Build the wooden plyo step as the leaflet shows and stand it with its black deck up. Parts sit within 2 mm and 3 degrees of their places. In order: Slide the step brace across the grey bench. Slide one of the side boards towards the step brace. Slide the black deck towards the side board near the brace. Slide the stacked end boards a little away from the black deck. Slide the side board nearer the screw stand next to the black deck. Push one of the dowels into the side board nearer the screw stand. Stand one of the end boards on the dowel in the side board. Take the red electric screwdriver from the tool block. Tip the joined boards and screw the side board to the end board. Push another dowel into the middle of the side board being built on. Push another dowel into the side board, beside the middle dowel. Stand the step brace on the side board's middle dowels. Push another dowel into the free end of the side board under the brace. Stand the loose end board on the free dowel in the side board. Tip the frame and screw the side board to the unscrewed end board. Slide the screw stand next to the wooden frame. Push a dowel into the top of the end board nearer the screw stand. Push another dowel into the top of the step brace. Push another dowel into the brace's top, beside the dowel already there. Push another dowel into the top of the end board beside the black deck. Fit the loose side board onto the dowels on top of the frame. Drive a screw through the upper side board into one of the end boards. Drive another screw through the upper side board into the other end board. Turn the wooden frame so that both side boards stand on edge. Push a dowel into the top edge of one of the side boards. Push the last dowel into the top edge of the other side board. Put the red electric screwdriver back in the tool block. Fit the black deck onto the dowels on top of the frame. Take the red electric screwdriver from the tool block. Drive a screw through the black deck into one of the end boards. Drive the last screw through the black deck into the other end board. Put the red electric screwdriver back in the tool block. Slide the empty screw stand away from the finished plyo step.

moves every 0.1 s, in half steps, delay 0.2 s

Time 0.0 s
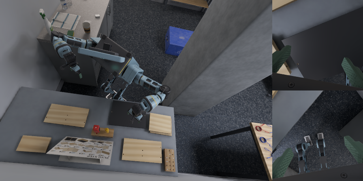C560 R400758427500600499422500562110e356717488 L536778336499600500422499562110e597734383

hold
R500496500e497506496 L500496500
R500486500e494514489 L500486500e501480504
R500476500e492514485 L500476500e501466504
R500466500e494504485 L500466500e501460504
R502456500498500500500e498496484 L500456500498500500500e500460502
R500450500e500490486 L500450500e500460502
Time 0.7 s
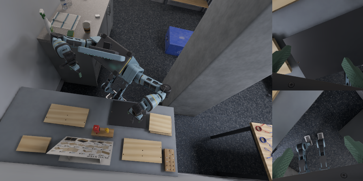C560 R400752427500600499422500562110e355719485 L536773336499600500422499562110e597727384

R500454502e502484490 L500454500e500464500
R500464500e503480492 L500462500e502470498
R500460500e503476493 L500460500500500502500e502468498
R500456500e505470495 L500456500e502464500
R500460500e506470497 L500460500e500466498
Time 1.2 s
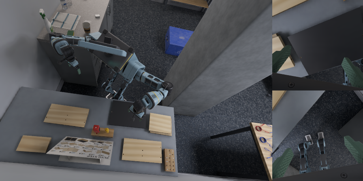C560 R400740427500600499422501562110e355714483 L536760336499600499422499562110e597718384

R500464500500500502500e506474497 L500464500e499470496
R500460500e506472497 L500460500e501472496
R502456500e506468499 L500458500498500500500e501472496
R502454502498500500500e508466501 L500454500e501472496
R500454502e508464503 L500454500e499478492
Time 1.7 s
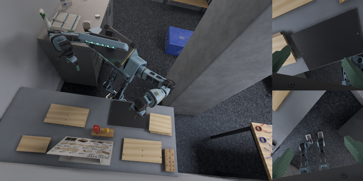C560 R400728427499600499422500562110e357706482 L536749336498600499422499562110e598709383

R500460500e509466505 L500460500e499488490
R500462500e511466504 L500460500e496498488
R500462500e513468504 L500462500e492508487
R500468500e513472504 L500468500e485520484
R500472498502500500500e515476506 L498470500e484520484
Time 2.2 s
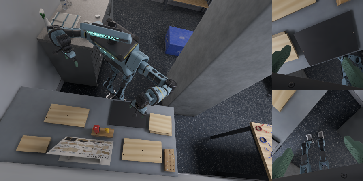C560 R400716427499600498422500562110e359696483 L536737336498600499422499562110e597707380

R500482498e518478510 L498484500502500498500e485508492
R497494496502500498500e511490508 L498494498504500497500
R498506498e504504501 L500504500
hold
hold
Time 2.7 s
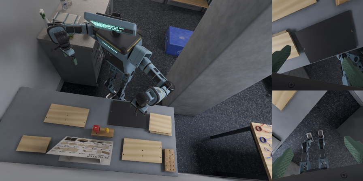C560 R400714427500600500422500562110e363693485 L536734336499600501422499562110e593710378

hold
L500496500
E495499
E479496
E454490
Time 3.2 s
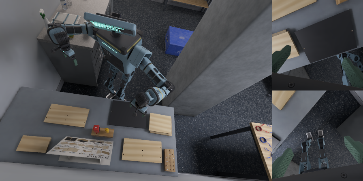C560 R400713427500600499422500562110e363693485 L536733336499600500422499562110e593710378

R500498500 E424484
E395478
E371473
E352468
E342466
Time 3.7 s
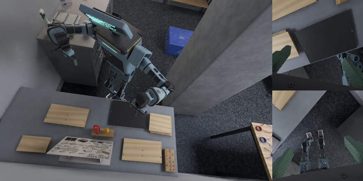C560 R400713427500600499422500562110e363693485 L536733336499600500422499562110e593710378

E338465
E341466
E353469
E371472
E395478
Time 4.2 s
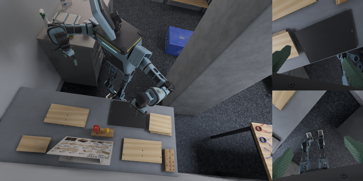C560 R400713427500600499422500562110e363693485 L536733336499600500422499562110e593709378

E425484
E456491
hold
hold
hold
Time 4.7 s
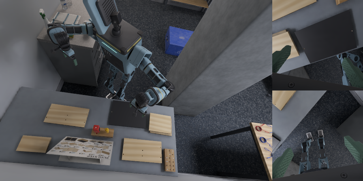C560 R400713427500600499422500562110e363693485 L536733336499600500422499562110e593709378

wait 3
E501500
E511500
E529500
E554500
E579500
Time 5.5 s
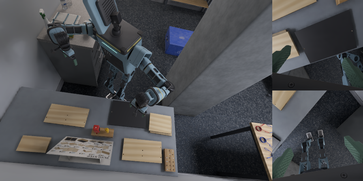C560 R400713427500600499422500562110e363693485 L536733336499600500422499562110e593709378

E604500
E625500
E644500
E659500
E670500
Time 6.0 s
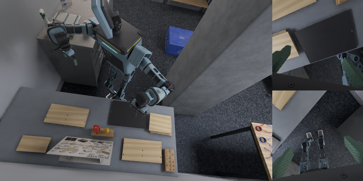C560 R400713427500600499422500562110e363693485 L536733336499600500422499562110e593709378

E675500
E675500
E670500
E661499
E648499
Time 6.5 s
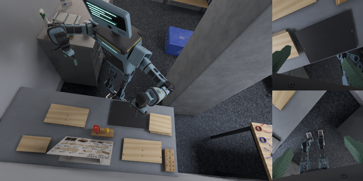C560 R400713427500600499422500562110e363693485 L536733336499600500422499562110e593709378

E630500
E609500
E585500
E558500
hold
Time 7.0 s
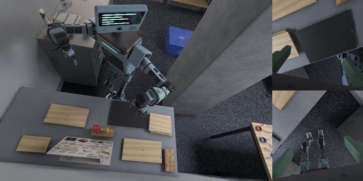C560 R400713427500600499422500562110e363693485 L536733336499600500422499562110e593709378

hold
hold
hold
hold
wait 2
E496502
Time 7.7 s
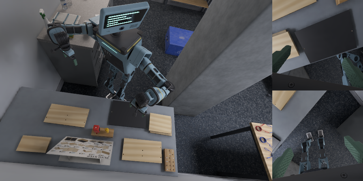C560 R400713427500600499422500562110e363693485 L536733336499600500422499562110e593709378

E477511
E446525
E415539
E395548
E395548
E415539
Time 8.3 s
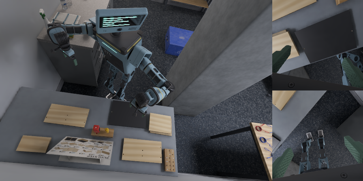C560 R400713427500600499422500562110e363693485 L536733336499600500422499562110e593709378

E448524
hold
hold
hold
hold
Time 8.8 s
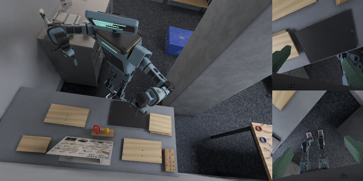C560 R400713427500600499422500562110e363693485 L536733336499600500422499562110e593709378

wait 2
R491512515500498500500e492496521
R483526530498496502500e482494546
R474538545496494502500e478492568
R469544553496490502500e477492584
R465550559496490502500e480500592
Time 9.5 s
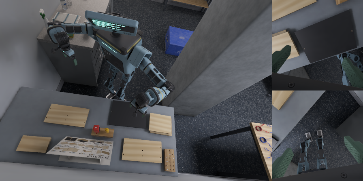C560 R397717431499600498420500561110e359692494 L536733336499600500422499562110e593710378

R463554562498490502500e484516588
R463554562498490502500
R463554562496490502500
R465552559496490502500
R469546555496492502500
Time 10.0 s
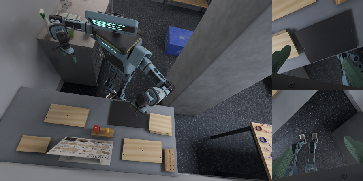C560 R387731447497600495415500553110e355697519 L536733336499600500422499562110e593709378

R476536542498494502500
R482524528500496500500
R491512513500498500500
R496504504
hold
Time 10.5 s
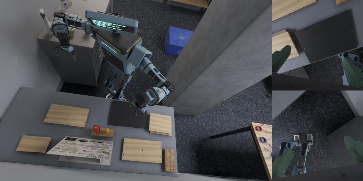C560 R381741459496600493412500547110e357701533 L536733336499600500422499562110e593709378

hold
B502499497
B509497489
B519494477
B529491465
R493504495 B537487454
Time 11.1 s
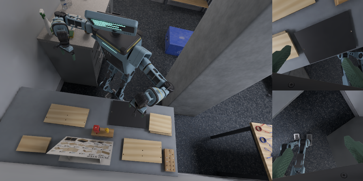C560 R378741461495600492413499549110e355701537 L531733334499600500423499564110e586709372

B544484445
B550481438
B554479432
B558478427
B560477424
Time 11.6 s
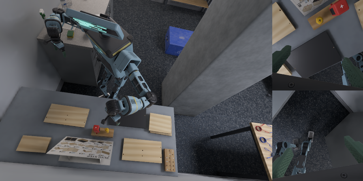C560 R354741472494600494425500566110e346701552 L478733317499600501438499578110e536710342

B559477425
B557478427
B555479430
B551481436
B545483444
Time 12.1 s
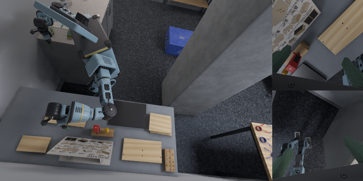C560 R325742496493600496446500584110e341701575 L400733312500600501462499593110e463710319

B537486453
B529490463
B520493474
B510497487
hold
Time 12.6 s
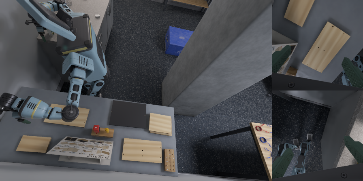C560 R310742516492600497463500593110e341701589 L350733322500600501480499598110e419710316

hold
hold
hold
hold
hold
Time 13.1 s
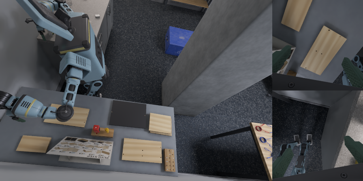C560 R310741517492600497464500593110e341701589 L347733322499600501481499598110e418709316

hold
hold
L500520486500490500460e514484500
L500540472500476500500e525472500
L499558458500464500500e525472500
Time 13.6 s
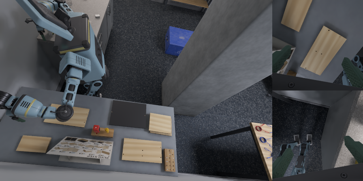C560 R310741517492600497464500593110e341701589 L347733322499600501481499598110e417709316

L498574448500458500500
L498580442499454501500
L498580442499452501500
L498584442499452501500
L498584442497450500500
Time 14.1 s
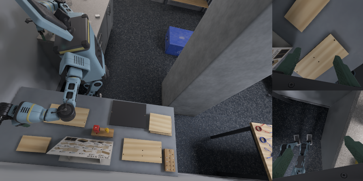C560 R310741517492600497464500593110e340701589 L346752309500600501446499584070e423705316

L498582442499450499500
L495584442500452500500
L496584441499452501500
L498582442497452500500
L496580443497452500500
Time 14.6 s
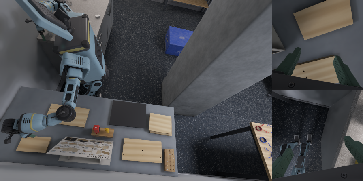C560 R310742517492600497464500593110e340701589 L345776293500600501413499550070e418717317

L495582448499454501500
L496584458499464501500
L497580472500476500500
L497566486499488499500
L497548494
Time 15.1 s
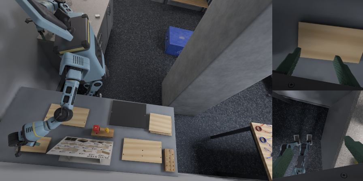C560 R310742517492600497464500593110e340701589 L345799279500600500401500511070e407731321

L499522499499500501500
hold
L500500500
hold
L499504501
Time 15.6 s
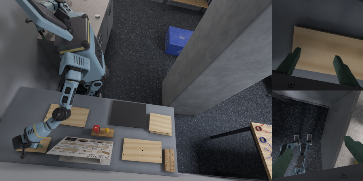C560 R310741517492600497464500593110e340701589 L345808277500600500400500508070e404734323

L499518501
L499532501
L499536501
L500532500
L500530500
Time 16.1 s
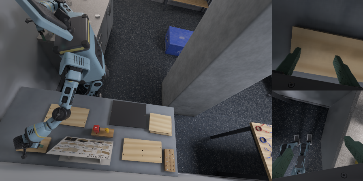C560 R310742517492600497464500593110e340701589 L345813278500600500400500508070e402737325

L500524500
L499514501
hold
L501510501500502497500
hold
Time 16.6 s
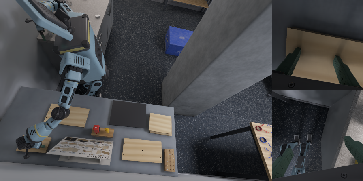C560 R310741517492600497464500593110e340701589 L345817278499600500400499507070e400739326

hold
L499520504
L492526509
L476528524
L458528543
L451528550
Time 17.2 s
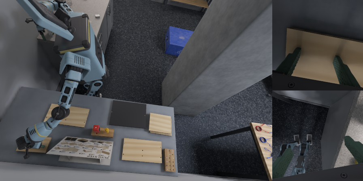C560 R310742518492600497464500593110e341701589 L343817278499600500400499508070e398740327

L451528553
L446528559
L443528562
L442528563
L444528563
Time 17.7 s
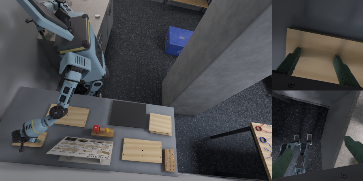C560 R310742517492600497464500593110e340701589 L331817289499600500400499508070e394742329

L449528564
L454530567
L467530574
L484530582
L500530583e521520507
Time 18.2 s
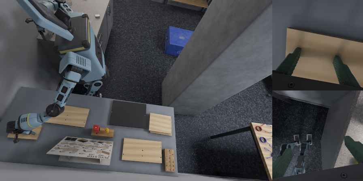C560 R310742517492600497464500593110e340701589 L316817306499600500400499508070e385746335

L507530585501500499500e523518505
L511530586
L511532586
L511532586
L511532586
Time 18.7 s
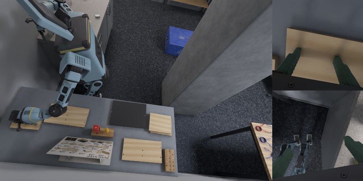C560 R310742517492600497464500593110e341701589 L315817325499600499400499507070e390748335

L513532585
L513532585501502499500
L513532587
L514532586
L513534587
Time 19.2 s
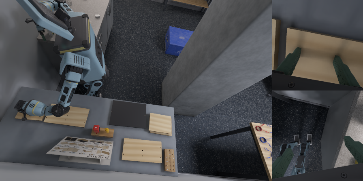C560 R310742517492600497464500593110e341701589 L316817347499600499400499508070e392754338

L513534585
L514534586e498526525
L516534585e496526527
L514534586e495528531
L514534586
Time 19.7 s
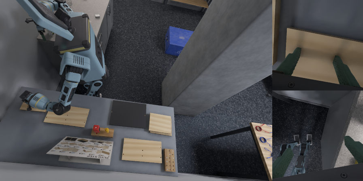C560 R310742517492600497464500593110e341701589 L318817368499600499400499508070e390759344

L514534586
L516534585
L515534579
L514534572
L515534565
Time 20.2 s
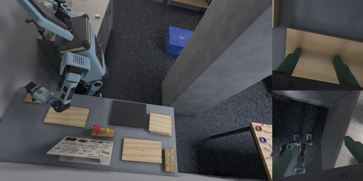C560 R310742517492600497464500593110e341701589 L319817387500600499400500508070e387764351

L515534553
L512534528
hold
L509534506
hold
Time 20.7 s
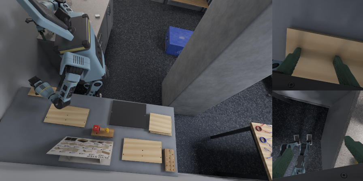C560 R310741517492600497464500593110e341701589 L321817401500600500400500508070e384768358

hold
L514534511
L520534517
L519534512
hold
hold
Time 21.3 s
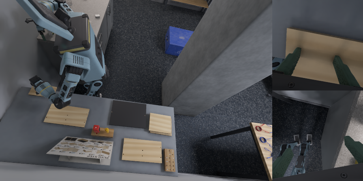C560 R310742517492600497464500593110e341701589 L322817403500600501400500508070e384768359

hold
L507522498
L503508500500500500500
L503492500e497494494
L501470501e491488492
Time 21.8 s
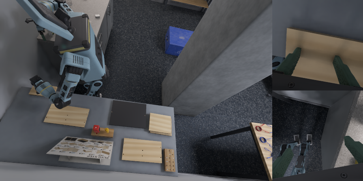C560 R310742517492600497464500593110e341701589 L322817403500600501400500508070e385769359

L500444500e486486492
L501430501e477476483
L501430501e468462472
L500438500e468456469
L501466499e481472482
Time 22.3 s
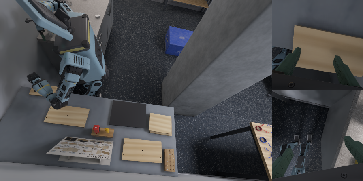C560 R310741517492600497464500593110e341701589 L322801404499600501400499509070e379763354

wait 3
L500502500
hold
hold
L500504500
hold
hold
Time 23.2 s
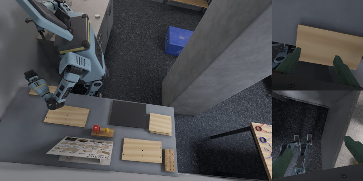C560 R310741517492600497464500593110e341701589 L322797404500600501400500509070e377759352

hold
L512486484500512500500e501474470
L525466466499524501500e503444439
L533450449497534500500e514432428
L541442440497542500500e530436432
